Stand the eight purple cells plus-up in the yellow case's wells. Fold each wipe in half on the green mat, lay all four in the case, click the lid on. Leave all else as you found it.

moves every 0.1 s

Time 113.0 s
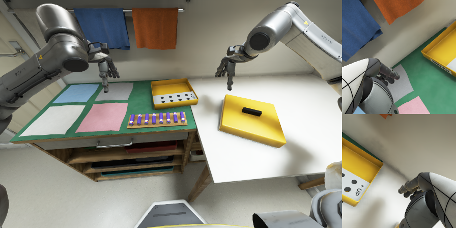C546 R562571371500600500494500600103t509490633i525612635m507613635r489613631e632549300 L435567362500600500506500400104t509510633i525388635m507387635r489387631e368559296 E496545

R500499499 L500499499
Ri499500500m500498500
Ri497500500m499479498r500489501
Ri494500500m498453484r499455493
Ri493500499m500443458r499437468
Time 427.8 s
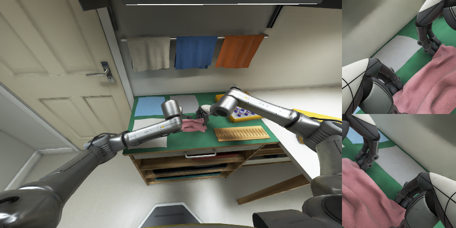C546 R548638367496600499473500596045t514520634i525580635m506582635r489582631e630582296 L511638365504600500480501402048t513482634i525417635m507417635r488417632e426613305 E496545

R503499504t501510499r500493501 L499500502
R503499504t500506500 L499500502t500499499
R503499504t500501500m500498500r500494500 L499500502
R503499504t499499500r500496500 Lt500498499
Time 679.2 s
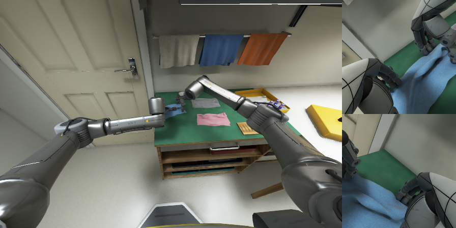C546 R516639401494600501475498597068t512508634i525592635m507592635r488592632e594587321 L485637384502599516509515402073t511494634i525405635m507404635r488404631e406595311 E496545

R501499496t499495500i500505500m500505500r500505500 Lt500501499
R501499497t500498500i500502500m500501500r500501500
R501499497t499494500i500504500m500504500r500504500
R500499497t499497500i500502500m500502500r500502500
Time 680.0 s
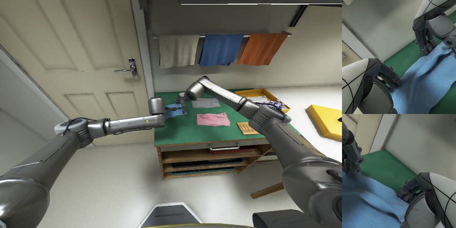C546 R517639399494600501475498597086t510498634i525600635m507600635r489601632e596587320 L485637384502599516509516402073t511494633i525405635m507404635r488404631e406595311 E496545

R500499496t500498500i500505500m500505500r500505500
R500499496
R500499496t500497500i500504500m500504500r500504500 Lt500500501
R500499497t500499500i500502500
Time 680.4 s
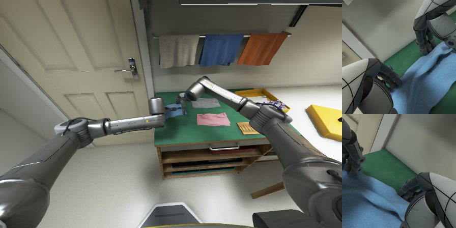C546 R517639398494600501475498597094t510496634i525606635m507606635r489606632e597587320 L485637384502599516509516402073t511494634i525405635m507404635r488404631e406595311 E496545

R501499497t499497500i500504500m500504500r500504499
R501499497
Rr500502500
hold
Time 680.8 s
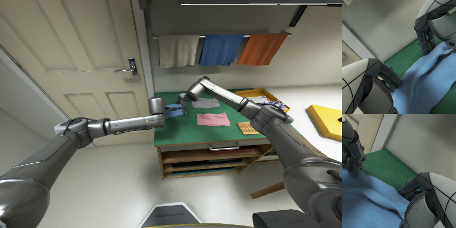C546 R517639397494600501475498597101t509493634i525610635m507609635r489610631e597587320 L485637384502599516509515402073t511494634i525405635m507404635r488404631e406595311 E496545

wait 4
R500500499 Lt500501499
hold
hold
hold
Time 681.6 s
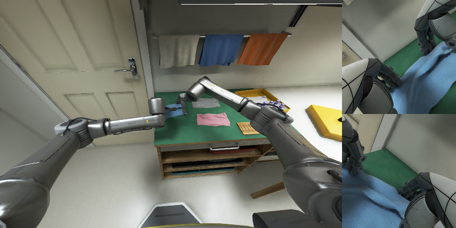C546 R518639397494600501475498597101t509493634i525610635m507610635r489610632e597587320 L485637384502599516509516402074t511494633i525405635m507404635r488404631e406595311 E496545

R500497499497500500500t500501500i500498500m500499500r500499500
R500495500495500499500t500506501i500497501m500498500r500496500
R500494501494500498500t500518503i499490502m499494501r500494500
R499494500494500498500t501531502i499483503m499490501r500495500 Lt500500501
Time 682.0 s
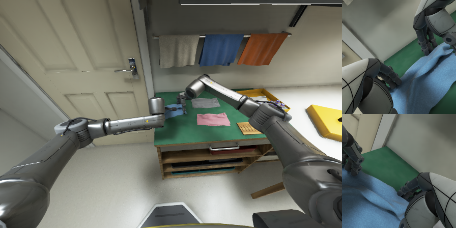C546 R518637397495600494476505597083t511505636i524602637m506605636r489605631e596585321 L485637384502599516509516402074t511494633i525405635m507404635r488404631e406595311 E496545

R498496501496500499500t501533499i499482501m500490500r500497500
R499498503t499523497i500487500m500492499r500498500
R499499504499500500500t500519494i500482497m500485499r500495500
R500499505t497483499i501501498m500492500r500486500
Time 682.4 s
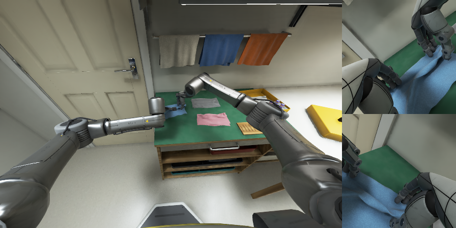C546 R517637399496599490476508597032t516536633i524579637m506589635r489600631e593584323 L485637384502599516509515402073t511494634i525405635m507404635r488404631e406595311 E496545

R499499505t496475500i501509498m500499500r500491500
R499499504t498489501i501500499m500492500r500484500
R499499504t500499500i500497500m500494500r500492500
R499498504t500498500i500501500m500501500r500500499
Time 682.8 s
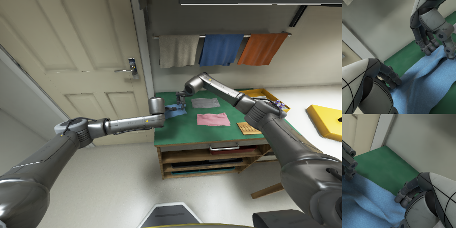C546 R517637401496599490476508597049t513518634i525584636m506583635r489584632e591583323 L485637384502599516509515402073t511494634i525405635m507404635r488404631e406595311 E496545

R499498504r500505500 Lt500500499
R499499504t500499500i500501500m500501500r500501500
R499500502502500500500t500499500i500501500m500501500r500501500
R500501499504500501500
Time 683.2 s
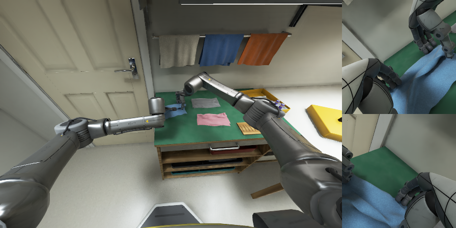C546 R517637403496600492475507597057t513514634i525587636m506588635r489588631e590583324 L486637384502599516509515402074t511494633i525405635m507404635r488404631e407595311 E496545

R500502498505500501500m500501500r500501500
R500503498505500501500r500499500
R500503498505500501500r500499500 Lt500499501
R500502497505500502500
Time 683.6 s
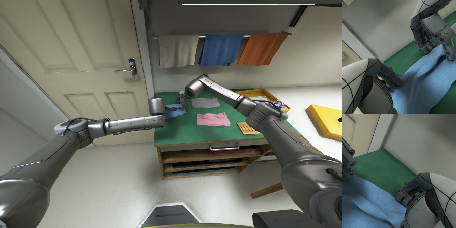C546 R517639403494600499475500597058t512514634i525588636m506588635r489588631e593585322 L486637384502599516509516402073t511494634i525405635m507404635r488404631e406595311 E496545

R500501498504500501500
hold
Rt500501500
hold
R501500499t500499500i500502500m500502500r500502500
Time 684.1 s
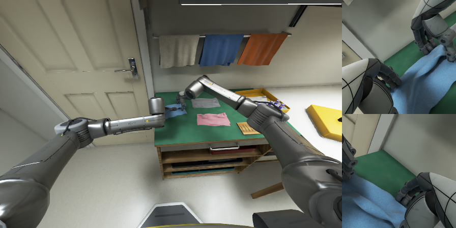C546 R517639403493600501475497597058t512513634i525588636m506588635r489588631e594586322 L486637384502599516509516402073t511494634i525405635m507404635r488404631e406595311 E496545

R501500498
R501500497t500498499r500502500
R501500497500501500500t499495499i500503500m500503500r500503500
R501500496t499495500i500501500m500501500r500501500
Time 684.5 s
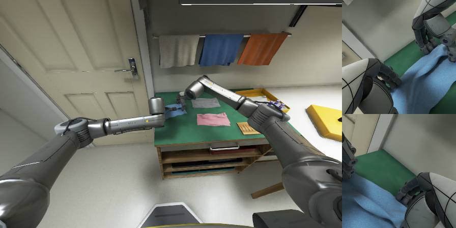C546 R517639402493600501476497597063t512512633i525591636m506591635r489591631e595586321 L485637384502599516509515402073t511494634i525405635m507404635r488404631e406595311 E496545

R501500496t499492500i500504500m500504500r500504500
R501499496t499495500i500501500m500501500r500501500
R501500496t499492500i500504500m500504500r500504500
R501500496t499495500i500501500m500501500r500501500
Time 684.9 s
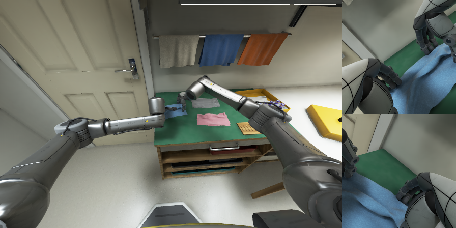C546 R518639401493600501476497597071t511507634i525594636m506594635r489595631e596586321 L485637384502599516509515402073t511494634i525405635m507404635r488404631e406595311 E496545

R501499496500501500500t499492500i500504500m500504500r500505500
Rt499494500i500502500m500502500r500502500e499505498 Lt500500499
R500499497t499492499i500505500m500505500r500505500
R500499496t500498500
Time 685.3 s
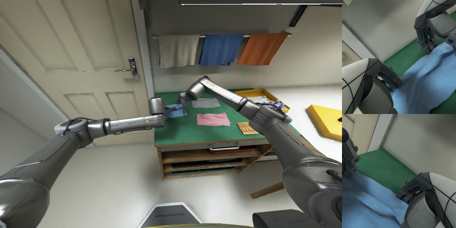C546 R518639400493600501477497597083t510499633i525599636m506599635r489599631e596587320 L485637384502599516509515402074t511494633i525405635m507404635r488404631e406595311 E496545

R501499496t500498500i500505500m500506500r500506500
R501499496500501500500t500501501m500503500r500503500
R501499496t500498500i500505500m500505500r500505500
Rt500499500i500502500m500502500r500502500 Lt500499501
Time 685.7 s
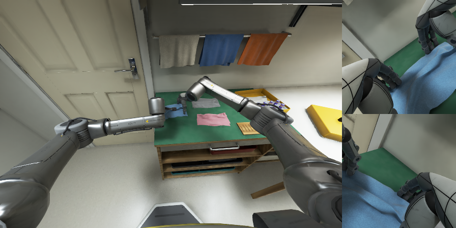C546 R519639398493600501478497598090t510498634i525605636m507604635r489605631e597587319 L485637384502599516509516402073t511494633i525405635m507404635r488404631e406595311 E496545

R501499497t499496500i500504500m500504500r500504500
R501499496t500498500i500502500m500502500r500502500
R501499496500501500500t499496500i500504500m500505500r500505500
R501499496501501500500
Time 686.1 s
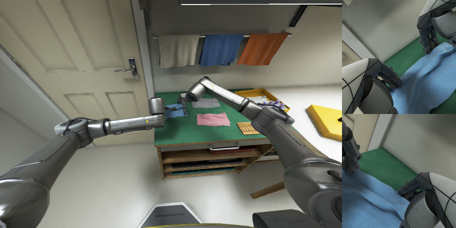C546 R519639397493600501479497598099t509494634i525609636m507608635r489609632e598587319 L485637384502599516509516402073t511494634i525405635m507404635r488404631e406595311 E496545

R502498495502501500500r500502500
R502498494503501501500t500499500
R502497494504502501500
R503497494504502501500t500503501m500499500r500498500
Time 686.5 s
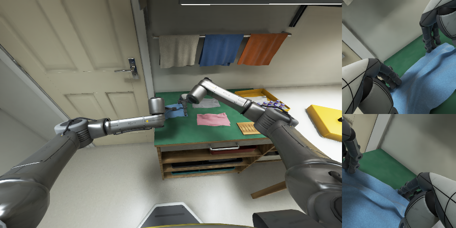C546 R520638396492600506481492598101t509493634i525610636m507610635r489610632e601588317 L485637384502599516509515402073t511494634i525405635m507404635r488404631e406595311 E496545

R503497493504502501500t500509502i499497501m500497500r500495500
R503497493504502501500t500515503i499493502m500495501r500496500
R503497493505502500500t500514502i499493502m500496500
R502498494504501500500t499492498i500503499m500503500r500504500
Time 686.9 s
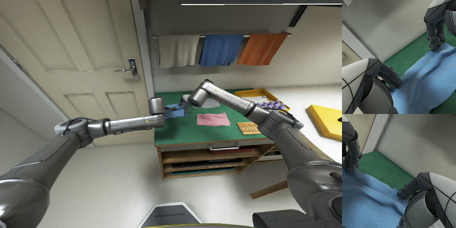C546 R521637393492599513484486598082t511506637i524603638m507605636r489606631e604589315 L485637384502599516509516402073t511494634i525405635m507404635r488404631e406595311 E496545

R501499496t498485496
R500499498501500500500t498483495
R500499499t499490497
Rt500499500
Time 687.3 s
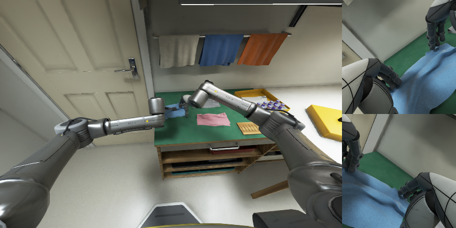C546 R522637393492599514484485597103t508487632i525609636m507610636r489610632e605589314 L485637384502599516509515402073t511494634i525405635m507404635r488404631e406595311 E496545

Rt500504502
hold
hold
R500495499 L500496499
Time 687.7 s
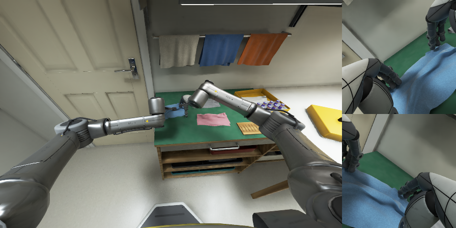C546 R522637393492599514484485597101t509492634i525609636m507610636r489610632e605589314 L485637384502599516509515402073t511494634i525405635m507404635r488404631e406595311 E496545

R500492499 L500491499
R500489499 L499487499e499492504
R499489499t500499500i500499500m500499500r500499500 L499487499500500499500t500499500i500502500m500502500r500502500
R499489498499500500500t500502500i500497500m500497500r500497500 L499489498499498499500t500498500m500501500r500503500
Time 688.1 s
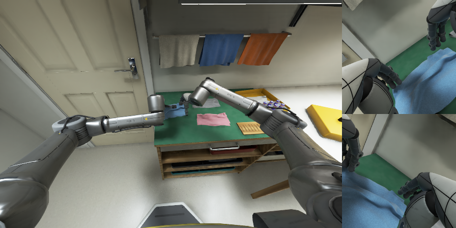C546 R522633393492599514484485598100t509492634i525608636m507609636r489609632e605587315 L485633384502599516509515402071t511493634i525405635m507405635r488405631e406592312 E496545

R499490497498499501500t501504500i500496500m500495500r500496500 L499492496498496498500t500489500i500507500m500504500r500506500
R499493496497497501500t501507500i500494500m500493500r500493500 L499495495498495497500t500499500i500503500m500503500r500502500
R499496495497497501500t501508500i500492500m500491500r500491500 L498497494497494497500t500498500i500504500m500505500r500504500
R499498495496496501500t502509500i500490500m500490500r500490500 L498498493497493497500t500497500i500505500m500505500r500505500
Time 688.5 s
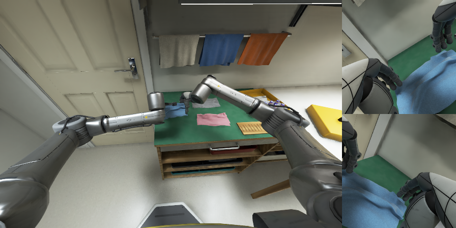C546 R521631391490599510481489597081t511502634i525599636m507599636r489600631e606585315 L485631382505599512517511402062t512489634i525411635m507410635r488410631e406593312 E496545

R500499495496496501500t502510500i500490500m500489500r500490500 L498499493497493497500t501495500i500507500m500506500r500506500
R500499495495496501500t502510500i500491500m500489500r500490500 L499499493496493497500t501493500m500505500r500505500
R499499494496497501500t502510500i500491500m500489500r500489500 L499499494496493497500t501496500i500505500m500505500r500505500
R499499496497498500500t502510500i500490500m500490500r500489500 Lt501496500i500504500m500505500r500505500
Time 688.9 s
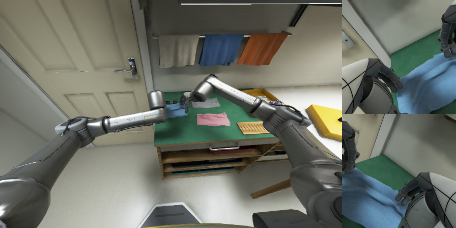C546 R521631389488599503476494597055t513514634i524587636m506585636r489586632e607584315 L485631379509599508527505404048t513482634i525418635m507417635r488417631e407594312 E496545

R500499498499499500500t501509500i500496499m500495499r500495500 L499499498t501496500m500505500
R499499499t500503500i500496500m500496500r500496500 Lt500492499i500504500m500501500
Rt500503500i500497500m500498500 Lt500499500i500501500m500501500
Rt500503500 Lt500501500
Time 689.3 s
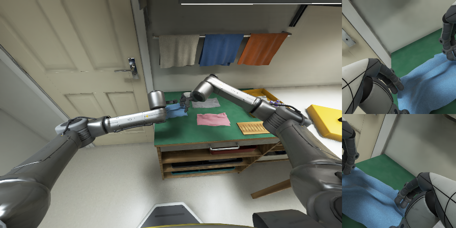C546 R521631389488599502475495597043t514520634i524581636m506580635r489580632e607584315 L485631379509599508527505404040t514477634i525421635m507420635r488419631e408594312 E496545

Rt501513498i500491499m500496499
Rt500501500i500499500m500499500 Li500499500
Rm500501500
R500500499 L499500499t500501500i500498500m500499500r500499500
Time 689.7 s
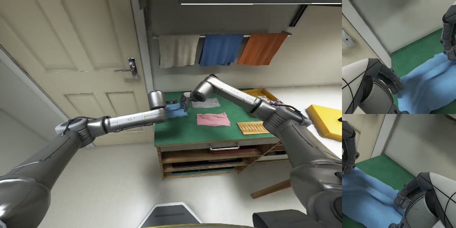C546 R521631389488599502475495597039t514523634i524579636m506579635r489580632e607584315 L485631379508599508527505404042t514478634i525420635m507420635r488419631e408594312 E496545

R500505499t499496500i500503500m500503500r500502500 L500505499
R499510500 L500510499t500501500
R499512500m500501500r500501500 L500512500
R499511500 L500511500e501502499
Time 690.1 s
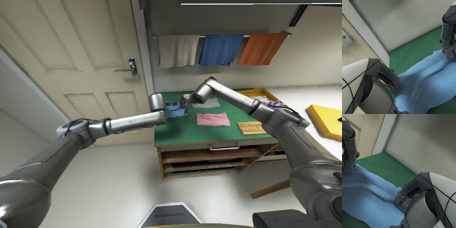C546 R521635389488599502475495597044t514520634i525581636m506581635r489582632e606586315 L485635380508599508527505404044t514479634i525419635m507419635r488419631e408596311 E496545

R500508499 L500508499
R500504499 L499504498
R499503499 L499503498
R499503499 L500503499
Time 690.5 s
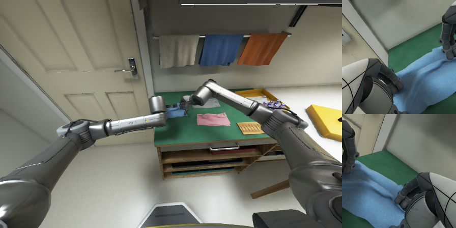C546 R521638390488599502475495597044t514520634i525581636m506581635r489582632e606587314 L485638379508599508527505404044t514479634i525419635m507419635r488419631e408597310 E496545

R499503499 L500504499
R500503499 L500503499
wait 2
Lt500501500
Rt500498500i500502500m500501500r500502500 L499501500t500503500i500498500m500498500r500498500
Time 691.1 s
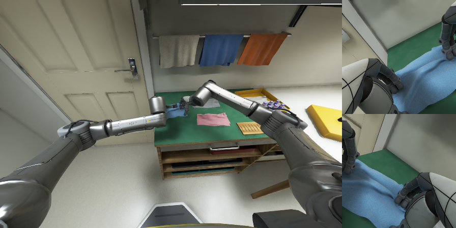C546 R521639390488599502475495597044t514521634i525581636m506581635r489582632e606588314 L485639380509599508527505404044t514479634i525419635m507419635r488419631e408597310 E496545

R499501500t500497500m500502500
R499501501499500499500 L499501501t499503500
R499501501t499495501i500503500m500503500r500502500 L499501501500500500500t499505500i500498500m500497500r500497500
R499501501499500500500i500502500m500501500 L499501502m500498500r500498500
